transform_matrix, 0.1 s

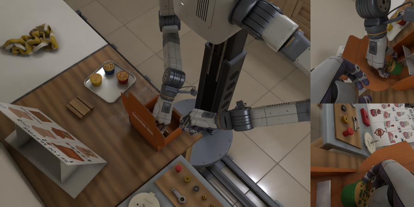R 373 84 872, 35 -22 -91, 65 75 7, 34, tips 15 13 124, 15 81 125, 6 44 67, -10 41 59, -21 41 54. L 338 223 1000, 43 -17 -89, -27 91 -31, 16, tips 15 -31 124, 24 -62 125, 6 -62 125, -10 -40 66, -21 -39 60. Base. Camera 830 613 2164, -34 -41 -85, -76 65 0
right matrix: -0.672 0.655 0.347 0.373 0.622 0.753 -0.217 0.084 -0.403 0.070 -0.912 0.872; gripper: 0.034; thumb: 0.015 0.013 0.124; index: 0.015 0.081 0.125; middle: 0.006 0.044 0.067; ring: -0.010 0.041 0.059; little: -0.021 0.041 0.054
left matrix: -0.861 -0.269 0.431 0.338 -0.370 0.913 -0.170 0.223 -0.348 -0.306 -0.886 1.000; gripper: 0.016; thumb: 0.015 -0.031 0.124; index: 0.024 -0.062 0.125; middle: 0.006 -0.062 0.125; ring: -0.010 -0.040 0.066; little: -0.021 -0.039 0.060
base: 0.000 0.000 0.000

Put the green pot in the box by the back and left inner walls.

right matrix: -0.671 0.654 0.350 0.378 0.620 0.753 -0.220 0.082 -0.408 0.069 -0.911 0.845; gripper: 0.019; thumb: 0.015 0.019 0.124; index: 0.015 0.076 0.125; ring: -0.010 0.041 0.060
left matrix: -0.861 -0.269 0.431 0.338 -0.370 0.913 -0.170 0.222 -0.348 -0.306 -0.886 1.000; index: 0.024 -0.063 0.125; middle: 0.006 -0.063 0.125; ring: -0.010 -0.040 0.065
